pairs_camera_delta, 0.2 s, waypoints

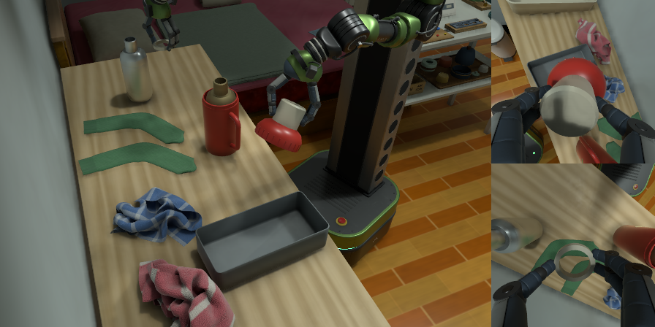R -269 -391 1420, 1 74 67, 86 34 -39, 52, tips 0 -34 145, 12 35 147, -12 36 147. L 102 -117 1056, -29 92 26, -96 -27 -12, 57, tips 0 37 144, 12 -38 147, -12 -37 146. Base. Camera 959, 0 -74 -67

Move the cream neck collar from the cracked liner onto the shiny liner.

R: position x=-50 y=-27 z=+30 rotation rx=-0.2 ry=+0.1 rz=+1.3 grip=-14 thumb thumb_x=+0 thumb_y=+10 thumb_z=-2 index index_x=+0 index_y=-9 index_z=-1 middle middle_x=+0 middle_y=-11 middle_z=-2 | L: position x=+1 y=+0 z=-1 rotation rx=+0.0 ry=+0.0 rz=-0.2 grip=-15 thumb thumb_x=+0 thumb_y=-38 thumb_z=-14 index index_x=+0 index_y=+34 index_z=-10 middle middle_x=+0 middle_y=+33 middle_z=-10 | base forward=+0 left=+0 turn_left=+0.0
